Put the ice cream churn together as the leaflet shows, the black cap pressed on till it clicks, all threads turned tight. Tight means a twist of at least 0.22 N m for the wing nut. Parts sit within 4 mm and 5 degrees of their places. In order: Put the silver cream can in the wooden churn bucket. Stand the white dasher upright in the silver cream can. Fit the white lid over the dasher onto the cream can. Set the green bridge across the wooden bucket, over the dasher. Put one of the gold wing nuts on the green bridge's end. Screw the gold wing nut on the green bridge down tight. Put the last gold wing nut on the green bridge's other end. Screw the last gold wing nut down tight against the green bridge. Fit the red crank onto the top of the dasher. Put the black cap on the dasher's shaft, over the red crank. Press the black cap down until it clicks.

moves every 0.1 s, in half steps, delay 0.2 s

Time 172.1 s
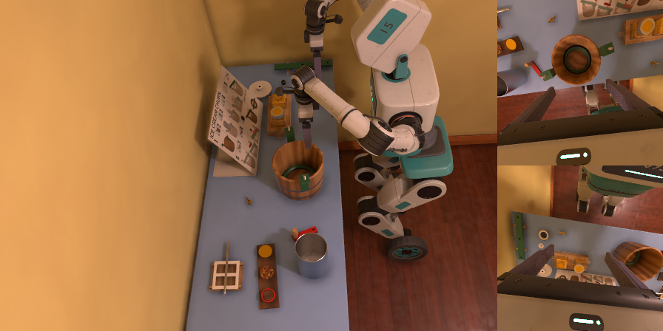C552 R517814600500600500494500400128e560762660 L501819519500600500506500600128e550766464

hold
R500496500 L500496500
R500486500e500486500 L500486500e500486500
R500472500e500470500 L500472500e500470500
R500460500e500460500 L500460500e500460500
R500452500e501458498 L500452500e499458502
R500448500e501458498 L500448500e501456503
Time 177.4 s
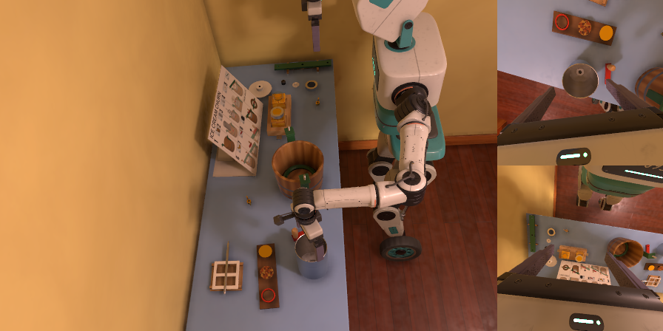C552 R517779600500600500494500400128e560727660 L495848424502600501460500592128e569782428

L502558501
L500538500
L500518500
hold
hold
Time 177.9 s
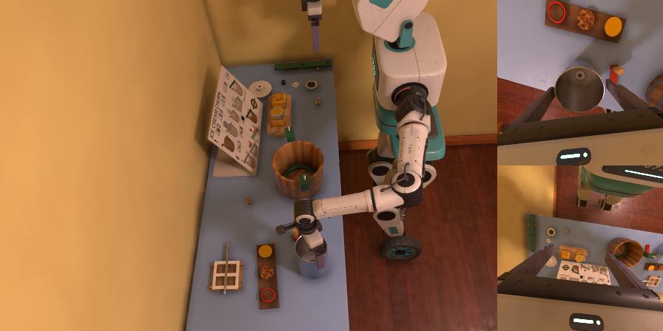C552 R517779600500600500494500400128e560727660 L495865424503600500460501592128e567784429

L500500500500500500462
hold
hold
hold
hold
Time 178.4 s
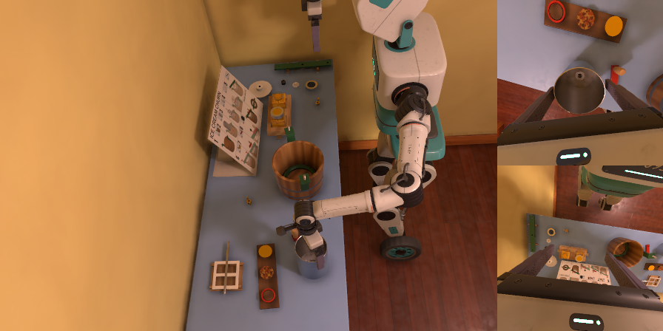C552 R517779600500600500494500400128e560727660 L495865424502600500460501592113e567784429

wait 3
L500482500
L500462500
L498434504
L498412508
L493390523
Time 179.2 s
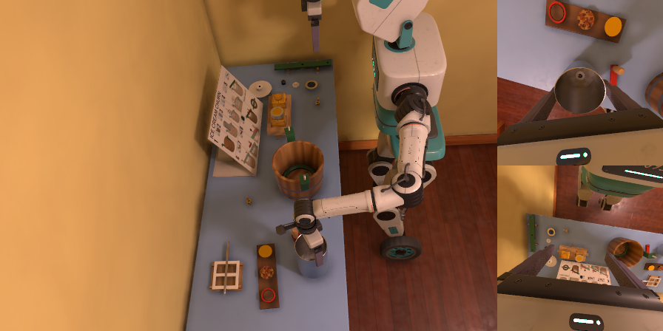C552 R516779600500600500494500400128e560727660 L495862424503600500460501592108e568784428

L491376540500502500500
L489374562499504502500
L487382576499506502500
L486394591
L484404604502504501500
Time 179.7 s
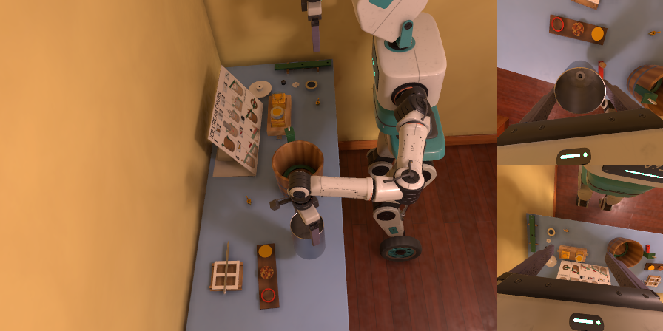C552 R517779600500600500494500400128e560727660 L494833432502600500461501592108e566779429

L484416613500506500500e459446529
L487428621500506500500
L488442628500504500500
L490456631502504501500
L495470636502506501500
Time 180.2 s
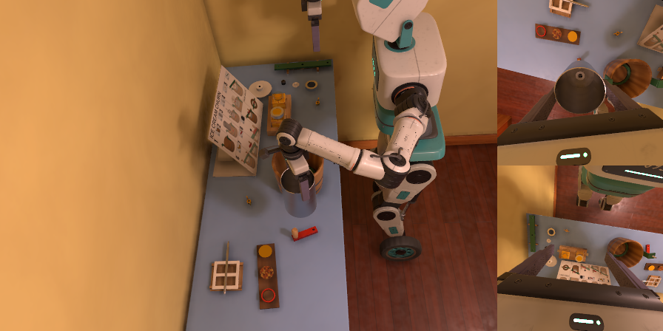C552 R517779600500600500494500400128e560727660 L489809461502600499466501594108e554766436

L497484640502506501500e452460552
L500506639500506500500e453466555
L504528631500506500500e453478555
L504558614503506499500e455498545
L505578589503506499500e462512532
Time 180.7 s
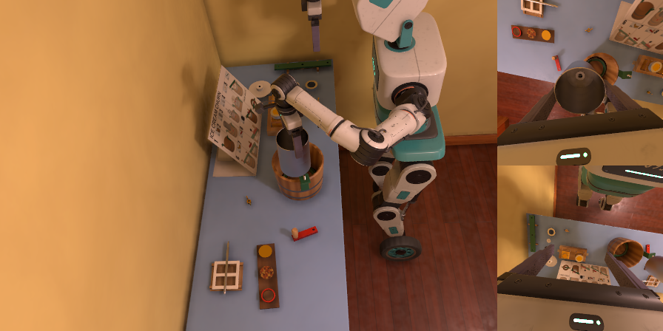C552 R517779600500600500494500400128e560727660 L488803497502600499470501595108e541755450

L504578551503504499500e474518516
L500562522
L499534506
L500510500
hold
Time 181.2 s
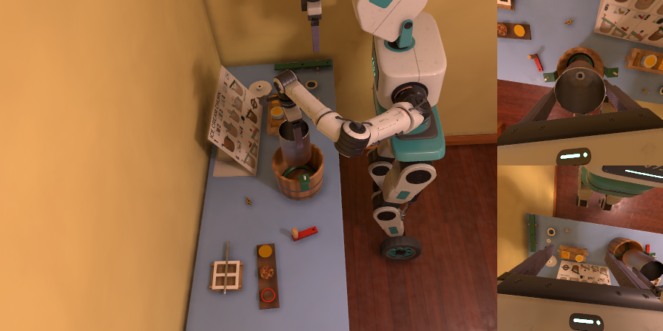C552 R517779600500600500494500400128e560727660 L489820518502600500474500597108e532758457

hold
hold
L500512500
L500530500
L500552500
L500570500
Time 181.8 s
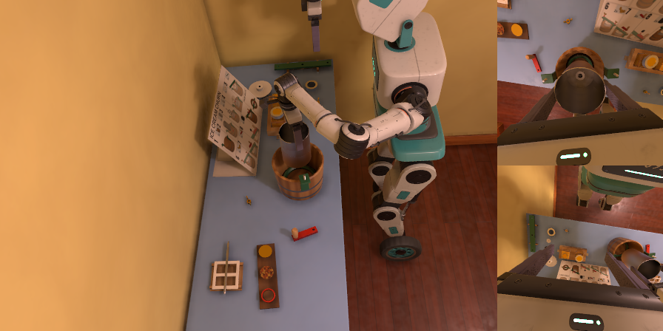C552 R517779600500600500494500400128e560727660 L489823518502600501474500597108e531759457

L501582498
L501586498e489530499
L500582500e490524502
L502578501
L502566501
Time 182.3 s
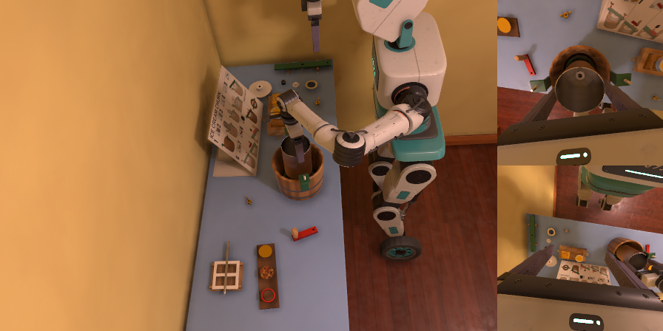C552 R517779600500600500494500400128e560727660 L489843518502600501474500597108e529766456

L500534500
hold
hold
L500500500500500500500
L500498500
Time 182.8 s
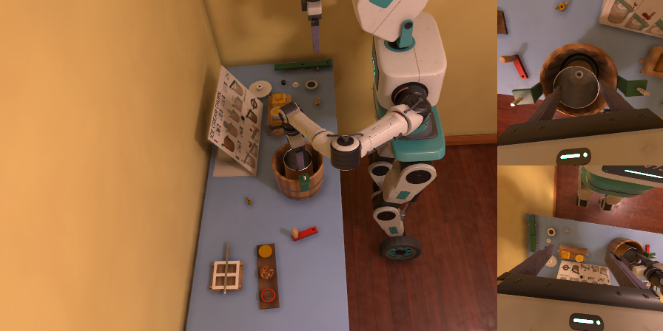C552 R517779600500600500494500400128e560727660 L489855518502600501474500597090e527771456

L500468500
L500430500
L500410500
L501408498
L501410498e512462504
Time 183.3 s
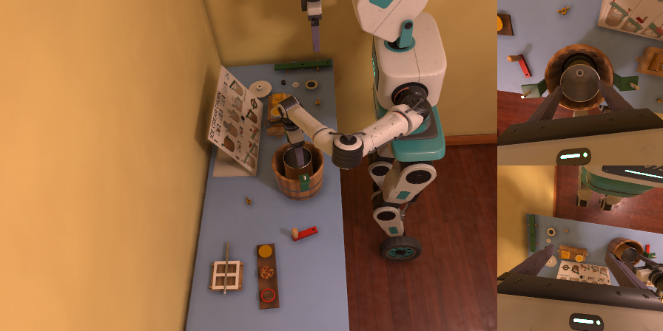C552 R517779600500600500494500400128e560727660 L489846518502600501474500597090e528769456

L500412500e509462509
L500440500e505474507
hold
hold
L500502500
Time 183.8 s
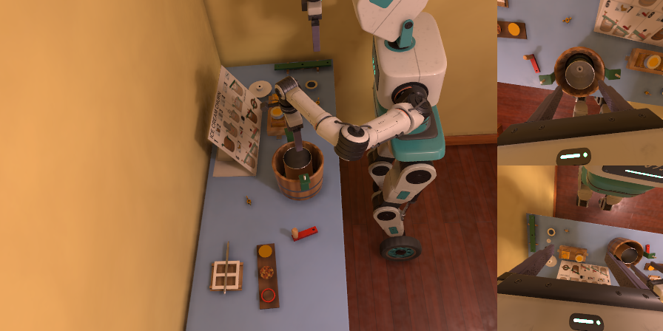C552 R517779600500600500494500400128e560727660 L489825518502600501474500597090e531760456

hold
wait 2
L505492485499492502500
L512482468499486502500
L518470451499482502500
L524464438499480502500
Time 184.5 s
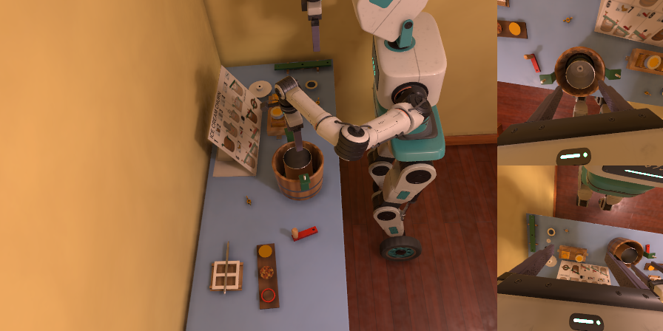C552 R517779600500600500494500400128e560727660 L489825517502600501472500596090e532760455

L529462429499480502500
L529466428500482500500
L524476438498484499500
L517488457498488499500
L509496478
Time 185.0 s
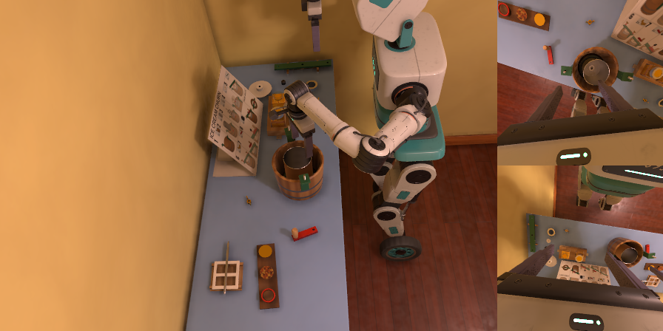C552 R517779600500600500494500400128e560727660 L496816500500600501456499590090e545761444

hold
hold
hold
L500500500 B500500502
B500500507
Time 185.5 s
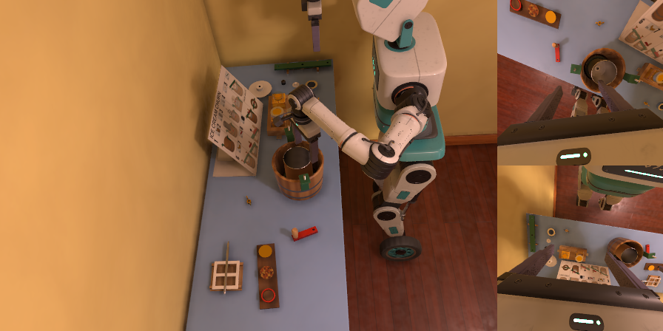C552 R517779600500600500494500400128e560727660 L498814494500600500451500587090e549763440

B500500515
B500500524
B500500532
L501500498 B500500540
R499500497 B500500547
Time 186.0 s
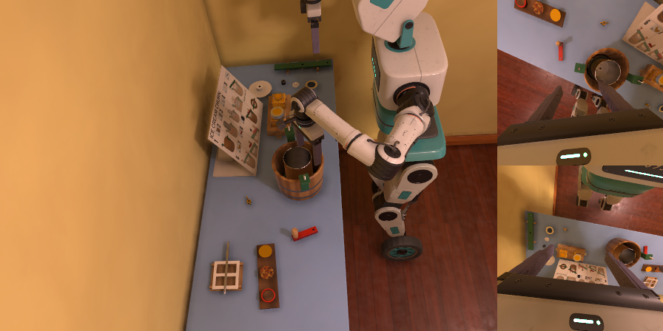C552 R515779596500600500498500400128e556727658 L501814490500600500448500585090e554763438

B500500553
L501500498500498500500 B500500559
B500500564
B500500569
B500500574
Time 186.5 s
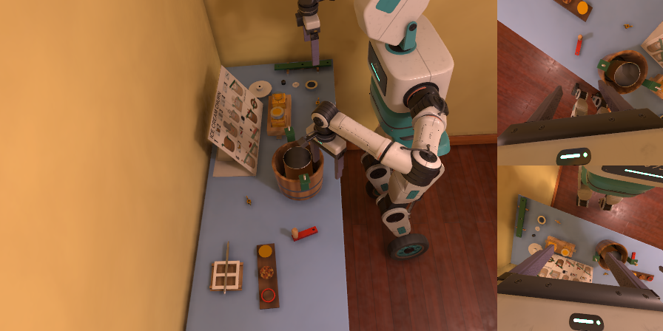C552 R510779579500600500517500401128e539727647 L517814472500600500432500574090e578763431

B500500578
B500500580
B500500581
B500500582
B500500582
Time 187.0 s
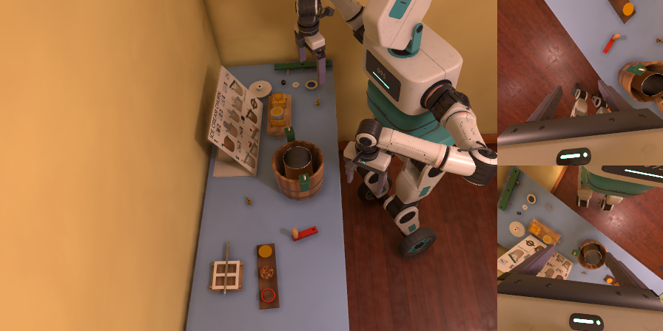C552 R510779553500600500544500410128e518727626 L546814452500600500414500551090e616763430

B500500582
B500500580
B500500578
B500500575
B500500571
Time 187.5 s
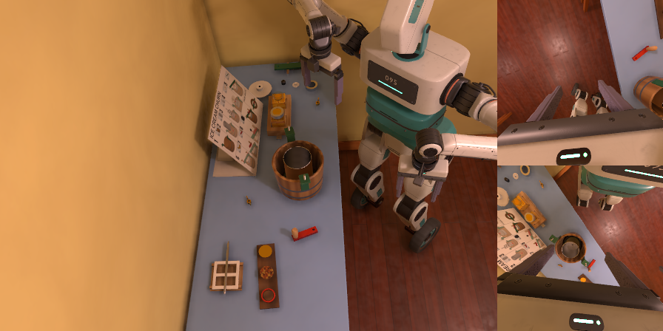C552 R517779525500600500569500428128e502727597 L583814440500600500403500523090e656763441

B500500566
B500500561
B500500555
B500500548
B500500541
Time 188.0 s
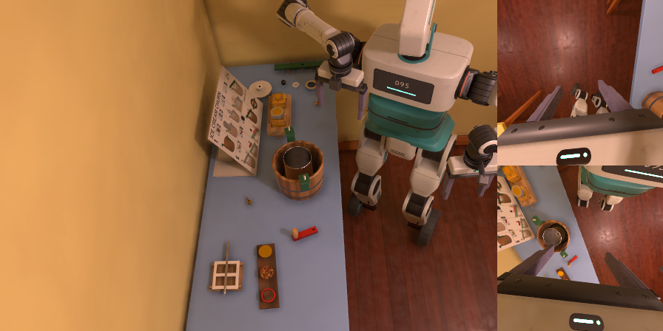C552 R530779504500600500586500449128e497727570 L616814439500600500400500496090e687763459

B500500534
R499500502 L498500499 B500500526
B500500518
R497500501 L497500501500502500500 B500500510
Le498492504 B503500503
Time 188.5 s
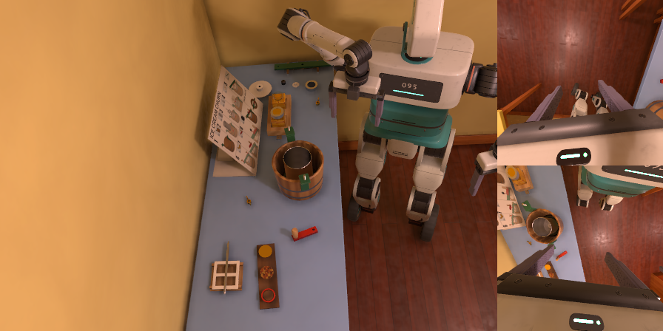C552 R540779494500600500592500462128e497727554 L634814442500600500402500482090e701763472

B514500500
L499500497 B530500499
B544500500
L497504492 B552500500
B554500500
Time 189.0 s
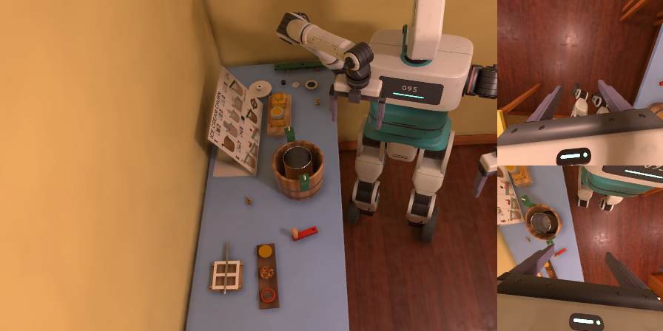C552 R539779489500600499593500463128e495727547 L634814438500600500402500481090e700762469

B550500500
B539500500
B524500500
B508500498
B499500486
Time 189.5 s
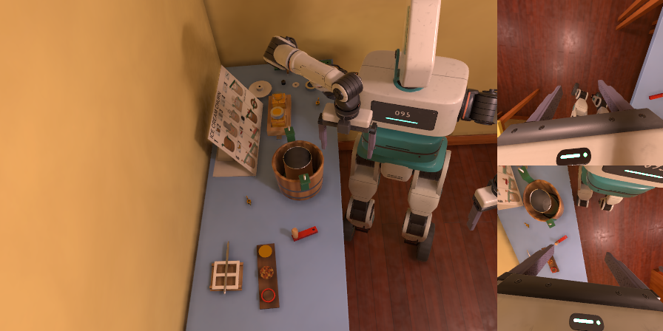C552 R528780462500600500593500463128e485727522 L623815412500600500402500481090e690762444

B498500468
R497500501 B499500452
L495502497 B500500444
B501500446
B501500456
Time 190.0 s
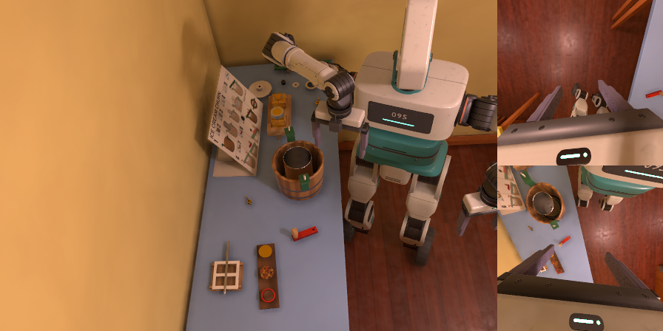C552 R522779467500600500590500456128e484727530 L613814408500600500401500489090e682762434

L501500498 B500500472
hold
R503500499 L504500500
hold
hold
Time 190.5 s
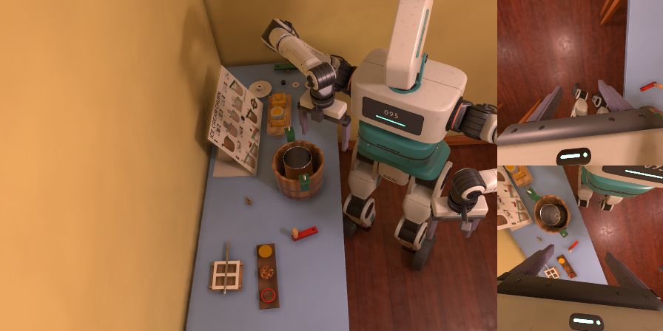C552 R514779477500600500583500444128e485727544 L595814406500600500400500503090e667762422

hold
R490508502
R477518502
R449538504
R421558505498500499500
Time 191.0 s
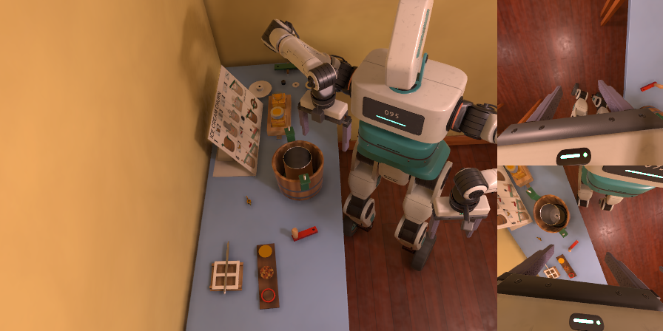C552 R514780476500600500583500444128e484727544 L596814406500600500400500503090e668762423

R405572506e452546530
R400576504498504499500e456546530
R405574502494524499500e461544534
R409572499489546499460
R414570497485558499460e465552543
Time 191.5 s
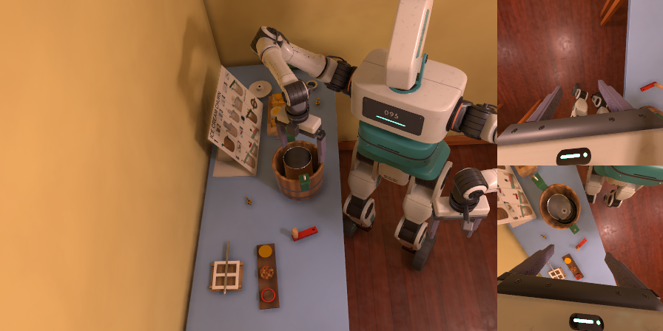C552 R493796477501600499582498443128e473738550 L596814406500600500400500503090e668762423

R416570494483564498460e466558541
R417568492483566494500e467566539
R415570491484564492460e471568537
R415572491483564489468e475568532
R416572489483564489500e480562526
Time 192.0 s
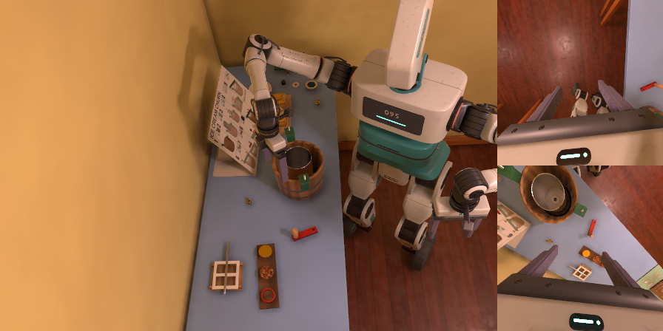C552 R469815476501599485542486410098e463753561 L596814406500600500400500503090e668762423

R419572487484562487500
R420574485483562485500
R421574483481562484500e490546511
R425574480482562482500e490544502
R428574478482560478500e493532492
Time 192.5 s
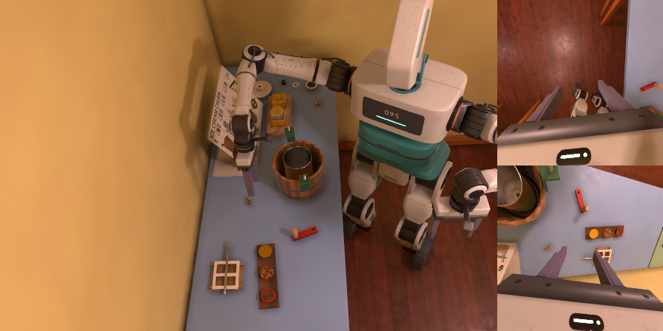C552 R447835473500596471482471406066e458768567 L596814406500600500400500503090e668762423

R431574472482560478500e493528483
R437574469481562475500e492530476
R444576465480562472500e493530470
R450574462479560470500
R459572457479558470500
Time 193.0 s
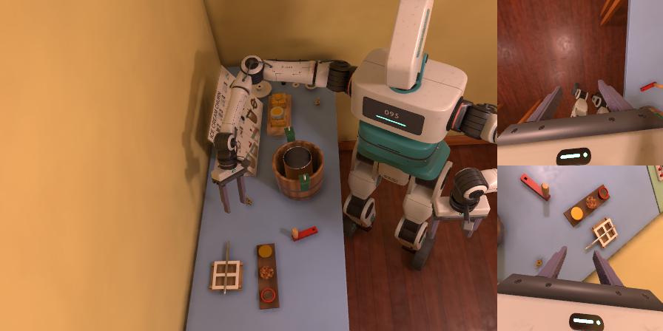C552 R428856466498590456428469438066e456778564 L596814406500600500400500503090e668762423

R468568453480556468500
R477562453480552468500
R487548458484540474500
R496534469489528481500
R501516480494514490500
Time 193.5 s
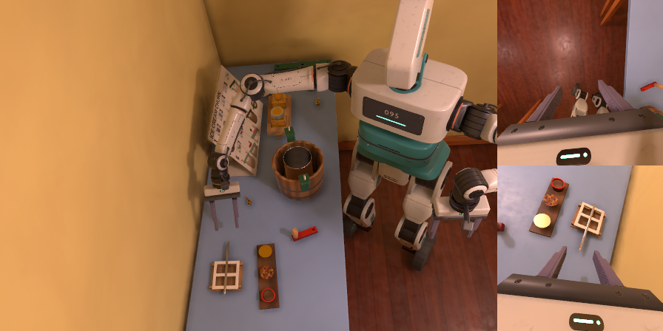C552 R417876456497582443401489490066e455789553 L596814406500600500400500503090e668762423

hold
hold
R501500498
hold
hold
hold
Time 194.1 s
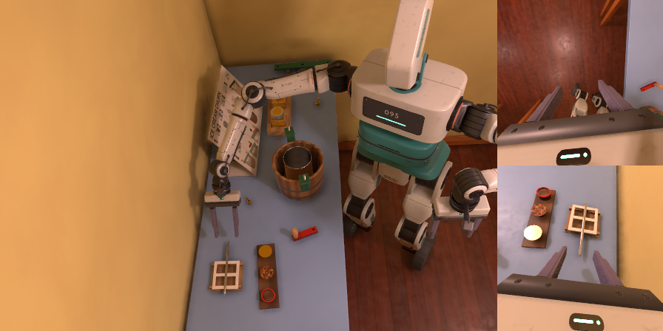C552 R416880452497579439400498503066e455793549 L596814406500600500400500503090e668762423

R497520483
R497540465500500500460
R499550457
R497546461
R496536471
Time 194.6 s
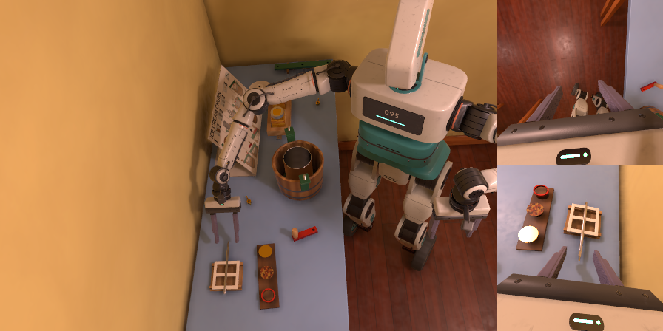C552 R416886447497579439400498503066e456797544 L596814406500600500400500503090e668762423

R496524482499502502500
R497512492
hold
hold
R500500500500500500474
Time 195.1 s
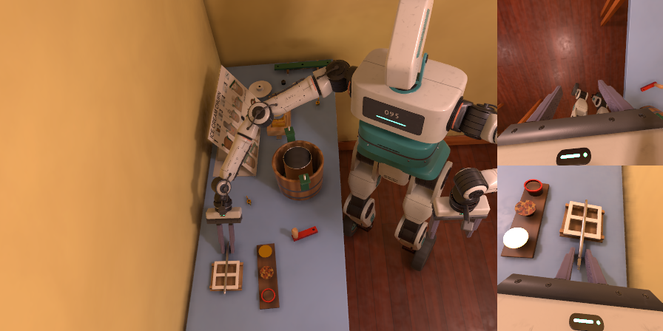C552 R415893441496579439400498503026e460805534 L596814406500600500400500503090e668762423

hold
hold
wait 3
R500484500
R502466501501500498500
R504446502502504492500
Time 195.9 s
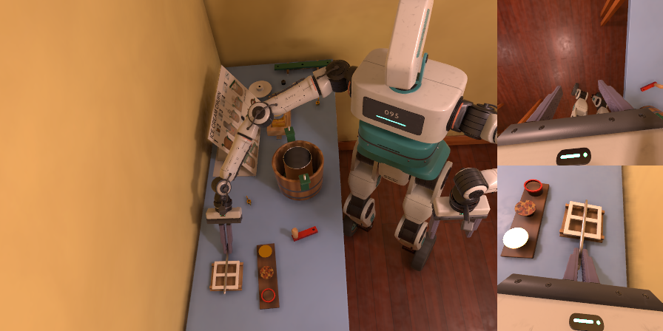C552 R415893441496579439400498503009e460805534 L596814406500600500400500503090e668762423

R512434508505508480500
R523418521512514468500
R537406534516518459500e491432513 Le502500501
R548402546520520456500
R560404555522520455500
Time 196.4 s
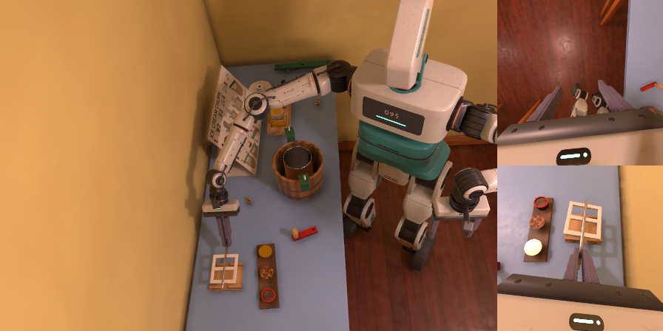C552 R418878443504583444401511510009e457794537 L596814406500600500400500503090e668762423

R564406563523520458500
R569408568524520461500
R574412571526520462500
R576414572527520464500
R578416572529518465500
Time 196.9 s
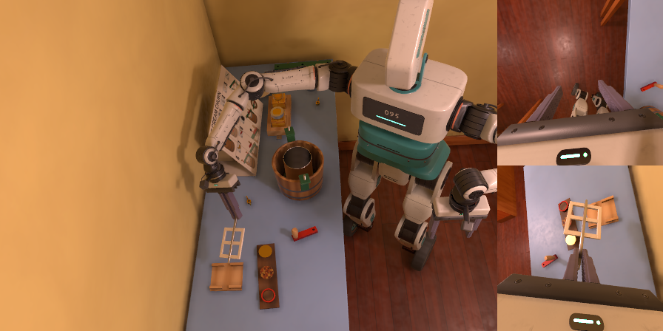C552 R433853459527587459416542534009e456777547 L596814406500600500400500503090e668762423

R580416573530518466500
R579418575533518470500
R581420576535518470500
R581420574538520470500
R580422573542520470500
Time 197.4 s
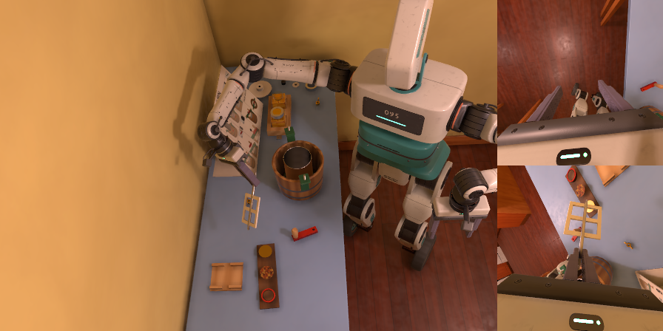C552 R454830479547585477440550562009e457769561 L596814406500600500400500503090e668762423

R580426573547520468500
R578432572551520470500
R567446563556518472500
R555462552557518475500e502484487
R537484534547514481500
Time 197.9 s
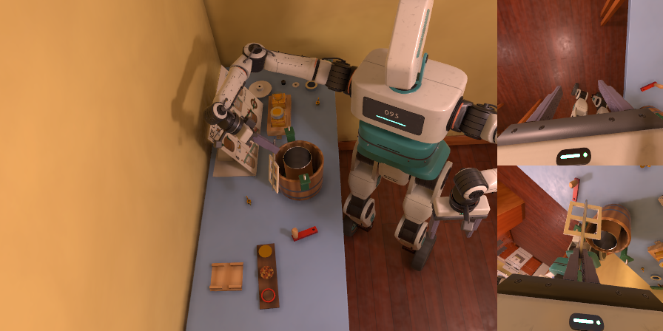C552 R475810499566575499466531589009e459766568 L596814406500600500400500503090e668762423

R522500518531508487500
R510504507514502494500
R502502501505500498500
R500500500500500500500
hold
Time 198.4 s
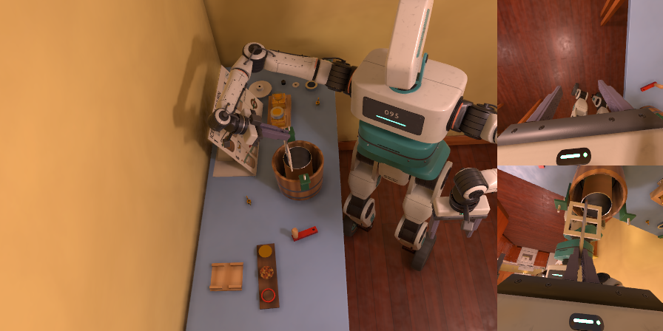C552 R484806507577561517478500598009e459764566 L596814406500600500400500503090e668762423

hold
hold
R508500515496500500500
R514504534490500497500
R521508548487500496500
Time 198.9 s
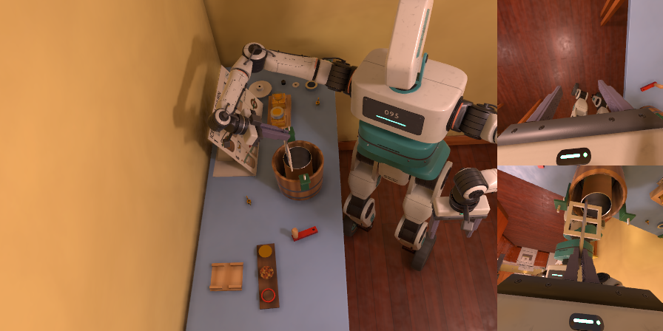C552 R484806507577561517478500598009e459764566 L596814406500600500400500503090e668762423

R521512551486500497500e508562573
R521514548487500498500e512560566
R517520542490500497500
R511530523
R503538508
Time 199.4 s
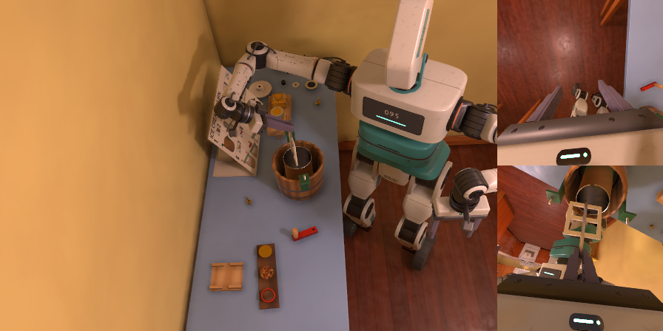C552 R489809519578562510479512597009e461776583 L596814406500600500400500503090e668762423

R497532505
R497518510
R500516504502500501500
R502518496504500502500
R501514494
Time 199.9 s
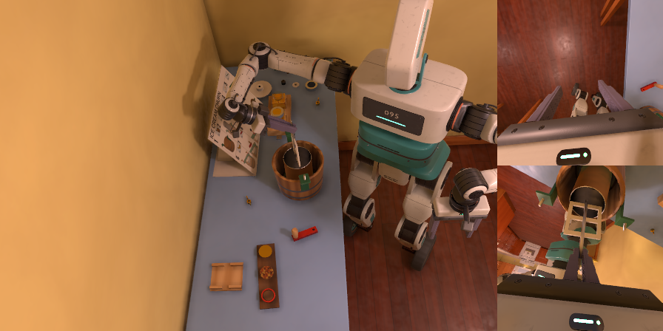C552 R490817523579561509479514597009e463781588 L596814406500600500400500503090e668762423

hold
hold
hold
hold
hold
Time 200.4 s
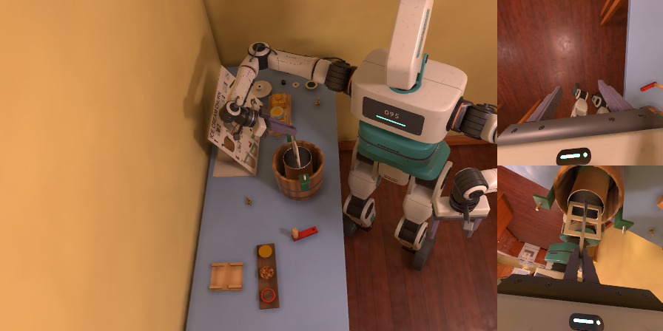C552 R490819523578561510479512597009e462781587 L596814406500600500400500503090e668762423

R500498500
R499498497
R499498497
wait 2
R508528484513500504500
R516558468524500510500
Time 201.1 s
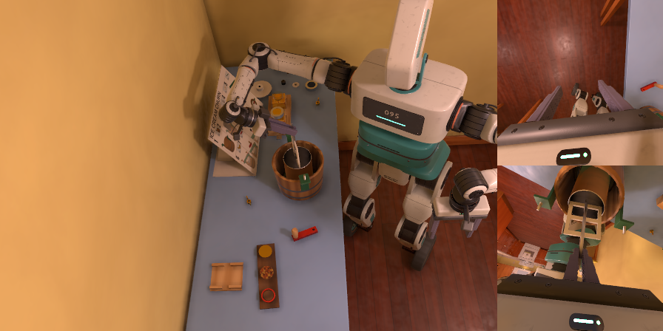C552 R490819522578562510478512597009e462781587 L596814406500600500400500503090e668762423

R517576475517500511500
R513580493504502511500e495520493
R512578504497502510500
R509570504
R506554501498500504500
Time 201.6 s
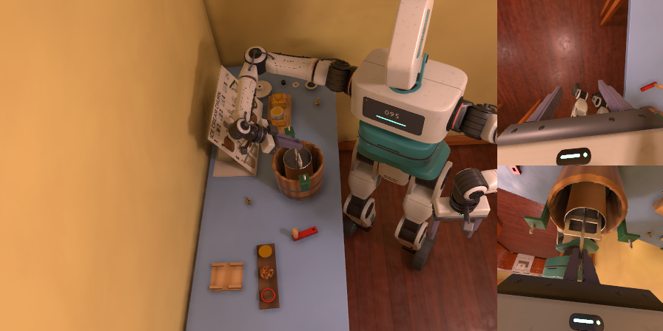C552 R493836518573566517478499598009e459779579 L596814406500600500400500503090e668762423

R503538499498500504500
R502526501
R500518500
R500510500
hold
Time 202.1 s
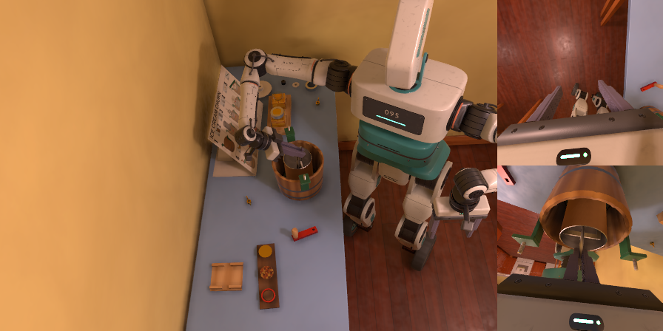C552 R495848519571568516478500598009e459782579 L596814406500600500400500503090e668762423

hold
hold
R500498500500500500536
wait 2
R500500500
hold
